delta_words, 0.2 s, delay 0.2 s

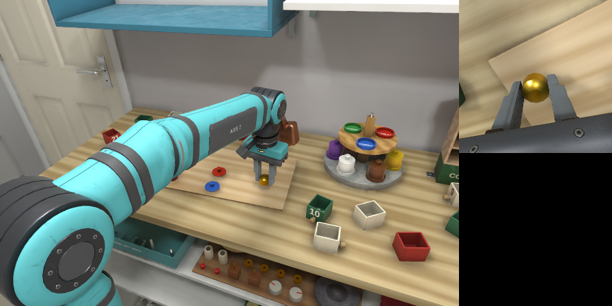R 65 571 699, 0 100 0, -85 0 53, 31. Camera 641, -3 57 82, 100 6 0

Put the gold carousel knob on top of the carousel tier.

R right 41 up 34 away 15 ccw 21 close 29
